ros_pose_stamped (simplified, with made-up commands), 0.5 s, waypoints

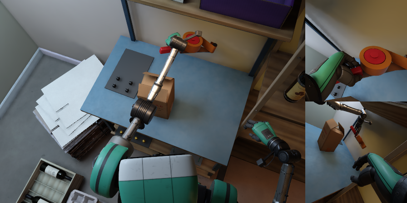R 399 -277 298, 25 27 -93, 64 67 37, 22, tips 15 28 125, 23 66 126, 7 66 126, -10 40 66, -22 39 59. L 719 153 326, 12 -16 -98, -76 -65 2, 16, tips 15 -25 124, 24 -56 126, 4 -57 125, -13 -57 121, -27 -58 109. Base. Camera -35 -67 1448, 34 20 -92, 34 -94 -8
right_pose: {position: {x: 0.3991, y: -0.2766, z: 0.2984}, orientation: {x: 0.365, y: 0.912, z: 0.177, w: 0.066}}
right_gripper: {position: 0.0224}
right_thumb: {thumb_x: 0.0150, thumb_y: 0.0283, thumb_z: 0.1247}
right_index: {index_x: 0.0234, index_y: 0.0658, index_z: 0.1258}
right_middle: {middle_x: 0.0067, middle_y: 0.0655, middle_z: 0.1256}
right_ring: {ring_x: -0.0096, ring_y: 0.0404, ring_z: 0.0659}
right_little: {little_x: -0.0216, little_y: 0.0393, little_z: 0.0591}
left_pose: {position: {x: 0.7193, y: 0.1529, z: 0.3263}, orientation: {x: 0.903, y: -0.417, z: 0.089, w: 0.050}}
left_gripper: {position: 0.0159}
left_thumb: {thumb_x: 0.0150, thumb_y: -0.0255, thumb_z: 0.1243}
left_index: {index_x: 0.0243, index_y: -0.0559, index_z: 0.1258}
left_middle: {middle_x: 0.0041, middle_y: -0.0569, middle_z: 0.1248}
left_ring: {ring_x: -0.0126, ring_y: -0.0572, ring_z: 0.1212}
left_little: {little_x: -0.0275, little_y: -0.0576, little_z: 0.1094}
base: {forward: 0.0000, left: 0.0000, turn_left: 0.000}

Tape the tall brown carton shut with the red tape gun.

right_pose: {position: {x: 0.3986, y: -0.2753, z: 0.2992}, orientation: {x: 0.364, y: 0.912, z: 0.177, w: 0.065}}
right_gripper: {position: 0.0230}
right_thumb: {thumb_x: 0.0148, thumb_y: 0.0283, thumb_z: 0.1247}
right_middle: {middle_x: 0.0058, middle_y: 0.0656, middle_z: 0.1256}
right_ring: {ring_x: -0.0097, ring_y: 0.0408, ring_z: 0.0650}
right_little: {little_x: -0.0213, little_y: 0.0395, little_z: 0.0589}
left_pose: {position: {x: 0.7189, y: 0.1536, z: 0.3284}, orientation: {x: 0.901, y: -0.421, z: 0.097, w: 0.050}}
left_gripper: {position: 0.0014}
left_thumb: {thumb_x: 0.0127, thumb_y: -0.0615, thumb_z: 0.1100}
left_index: {index_x: 0.0198, index_y: -0.0386, index_z: 0.1176}
left_middle: {middle_x: 0.0042, middle_y: -0.0504, middle_z: 0.1223}
left_ring: {ring_x: -0.0123, ring_y: -0.0528, ring_z: 0.1196}
left_little: {little_x: -0.0268, little_y: -0.0546, little_z: 0.1085}
base: {forward: -0.0001, left: -0.0002, turn_left: 0.000}
